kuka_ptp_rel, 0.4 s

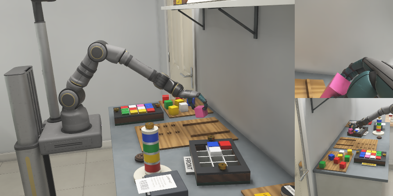R joints 16 29 3 97 74 -19 -48, 632 -185 1048, 44 -10 -89, 62 -68 38, 37, tips 13 13 105, 18 62 106, 4 62 105. Torso joints 594. Base. Camera 221 -1433 1493, 13 95 -28, 99 -16 -7

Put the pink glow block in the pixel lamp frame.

PTP_REL {A1 7.84, A2 7.02, A3 1.90, A4 -12.04, A5 22.73, A6 -13.25, A7 -14.97}
GRIP(22.0)
